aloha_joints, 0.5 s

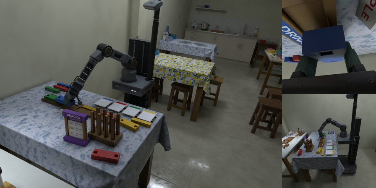R joints 18 57 83 -54 42 -66, 561 -266 78, 0 -56 -83, 100 1 0, 55. Torso joints 553. Base. Camera 1620 806 839, -83 -36 -42, -43 90 8
[0.309, 0.992, 1.454, -0.938, 0.728, -1.158, 0.58, 0.553, 0.000, 0.000, 0.000]

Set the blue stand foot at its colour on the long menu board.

[0.288, 0.985, 1.560, -1.026, 0.689, -1.023, 0.48, 0.553, 0.000, 0.000, 0.000]
